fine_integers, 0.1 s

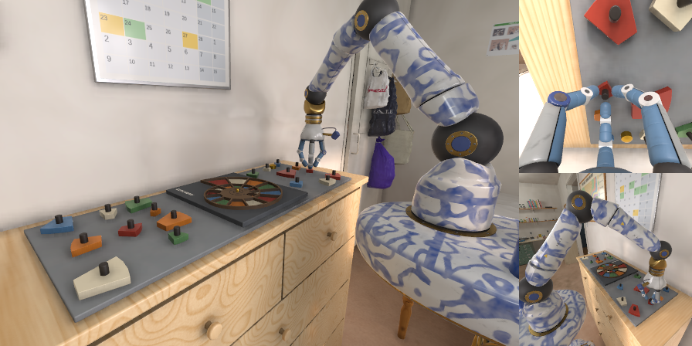R 510 -184 43, 0 0 -100, 50 87 0, 23, tips 0 -20 147, 17 10 147, -17 10 147. Base. Camera 26 662 266, 63 -73 -27, -75 -66 2
50955,-18401,4274,8064,30336,-56,2286,0,-1951,14672,1655,972,14682,-1688,995,14701,0,0,0

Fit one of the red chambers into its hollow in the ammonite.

50965,-18399,3851,8067,30321,-51,1244,0,-1500,14671,1182,689,14676,-1212,711,14694,-9,10,-2
